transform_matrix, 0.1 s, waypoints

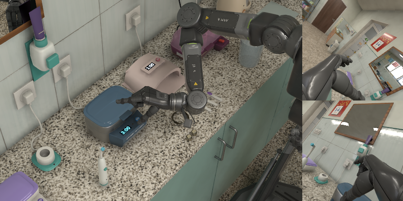R 398 -516 1002, 57 -58 -58, 32 -50 81, 72, tips 15 -12 123, 16 105 124, 6 43 74, -9 40 67, -21 39 59. L 418 38 1419, 9 -99 -9, -100 -9 1, 96, tips 15 12 123, 21 -106 124, 4 -106 125, -13 -107 122, -28 -104 102. Camera 1201 231 2270, -52 -42 -74, -65 76 1
right matrix: 0.756 0.316 0.573 0.398 0.646 -0.498 -0.578 -0.516 0.102 0.808 -0.581 1.002; gripper: 0.072; thumb: 0.015 -0.012 0.123; index: 0.016 0.105 0.124; middle: 0.006 0.043 0.074; ring: -0.009 0.040 0.067; little: -0.021 0.039 0.059
left matrix: 0.014 -0.996 0.093 0.418 -0.088 -0.094 -0.992 0.038 0.996 0.006 -0.089 1.419; gripper: 0.096; thumb: 0.015 0.012 0.123; index: 0.021 -0.106 0.124; middle: 0.004 -0.106 0.125; ring: -0.013 -0.107 0.122; little: -0.028 -0.104 0.102

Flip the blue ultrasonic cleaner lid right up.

right matrix: 0.721 0.373 0.584 0.383 0.693 -0.398 -0.601 -0.516 0.008 0.838 -0.546 0.988; index: 0.016 0.106 0.124; middle: 0.006 0.043 0.075; ring: -0.009 0.039 0.068; little: -0.021 0.038 0.060
left matrix: 0.014 -0.995 0.094 0.418 -0.085 -0.095 -0.992 0.037 0.996 0.006 -0.086 1.419
